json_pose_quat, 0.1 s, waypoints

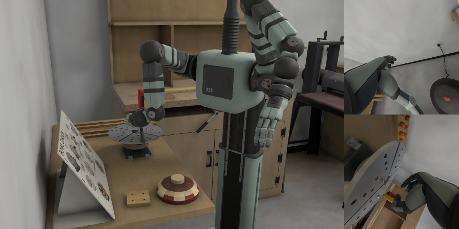R 276 -312 159, -85 -29 -44, 32 -95 0, 12, tips 14 22 90, 14 57 92, 6 37 62, -8 34 55. L 416 352 318, -1 1 -100, -98 -18 0, 81, tips 13 31 88, 18 -110 90, 4 -111 90, -11 -111 88. Base. Camera 1191 690 654, -71 -63 -32, -66 75 1
{"right": {"position": [0.276, -0.312, 0.159], "rotation": [0.087, 0.838, 0.136, -0.520], "gripper": 0.012, "thumb": [0.014, 0.022, 0.090], "index": [0.014, 0.057, 0.092], "middle": [0.006, 0.037, 0.062], "ring": [-0.008, 0.034, 0.055]}, "left": {"position": [0.416, 0.352, 0.318], "rotation": [0.000, -0.768, 0.641, 0.004], "gripper": 0.081, "thumb": [0.013, 0.031, 0.088], "index": [0.018, -0.110, 0.090], "middle": [0.004, -0.111, 0.090], "ring": [-0.011, -0.111, 0.088]}, "base": [0.000, 0.000, 0.000]}

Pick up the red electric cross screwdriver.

{"right": {"position": [0.276, -0.312, 0.174], "rotation": [0.085, 0.841, 0.138, -0.517], "index": [0.014, 0.058, 0.091], "middle": [0.006, 0.036, 0.062]}, "left": {"rotation": [0.001, -0.765, 0.644, 0.003], "index": [0.018, -0.111, 0.090], "middle": [0.004, -0.110, 0.091]}}
